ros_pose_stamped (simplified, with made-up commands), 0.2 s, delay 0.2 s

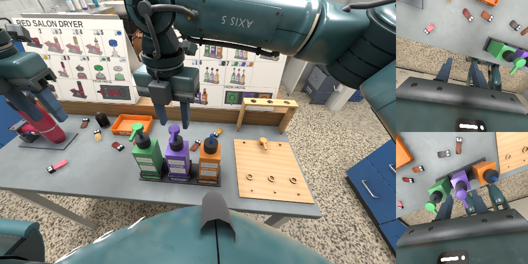R 366 85 230, 1 -1 -100, -16 -99 1, 44. L 331 351 257, 1 0 -100, 6 -100 0, 44. Base. Head 5 46. Camera 110 7 465, 69 6 -72, 9 -100 0
right_pose: {position: {x: 0.3658, y: 0.0853, z: 0.2301}, orientation: {x: 0.997, y: -0.079, z: 0.003, w: 0.006}}
right_gripper: {position: 0.0441}
left_pose: {position: {x: 0.3310, y: 0.3512, z: 0.2566}, orientation: {x: 1.000, y: 0.029, z: 0.003, w: 0.000}}
left_gripper: {position: 0.0440}
base: {forward: 0.0000, left: 0.0000, turn_left: 0.000}
head: {pan: 0.089, tilt: 0.803}

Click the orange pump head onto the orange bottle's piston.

right_pose: {position: {x: 0.3986, y: 0.0197, z: 0.2454}, orientation: {x: 0.998, y: -0.061, z: 0.004, w: 0.006}}
left_pose: {position: {x: 0.3311, y: 0.3509, z: 0.2569}, orientation: {x: 1.000, y: 0.029, z: 0.003, w: 0.000}}
base: {forward: -0.0002, left: -0.0002, turn_left: 0.000}
